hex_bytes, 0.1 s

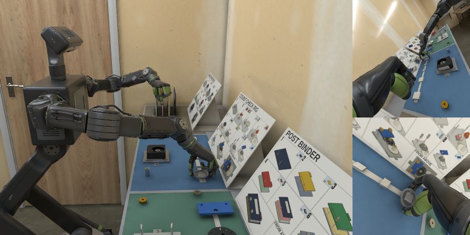R 105 544 949, 0 100 -1, 100 0 6, 56, tips 15 6 125, 23 76 126, 6 79 126, -10 40 67, -22 39 60. L -67 372 1349, 25 86 -44, -41 51 76, 0, tips 21 -44 80, 18 -45 124, 6 -43 75, -10 -40 66, -22 -39 60. Base. Camera 565, 0 32 95, 100 -1 0

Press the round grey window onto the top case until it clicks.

8008008008008008009737FF8398008017E67F48007E67F580A8007DE8008007E6800800800800800800FFF800800800800800800800800800800800800800800800800800800
